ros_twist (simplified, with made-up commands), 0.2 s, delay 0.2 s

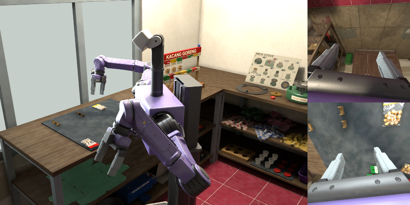R 303 -584 928, 18 21 -96, -76 -60 -27, 72. L 356 445 1031, 47 17 -87, -34 94 0, 94. Base. Camera 426 1337 1621, -24 -90 -37, -97 26 1

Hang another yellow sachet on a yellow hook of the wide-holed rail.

right_twist: {linear: {x: 0.036, y: -0.180, z: -0.103}, angular: {x: 0.34, y: 0.20, z: -0.19}}
right_gripper: {position: 0.072}
left_twist: {linear: {x: 0.000, y: 0.000, z: 0.000}, angular: {x: 0.00, y: 0.00, z: 0.00}}
left_gripper: {position: 0.094}
cmd_vel: {linear: {x: 0.000, y: 0.000}, angular: {z: 0.00}}
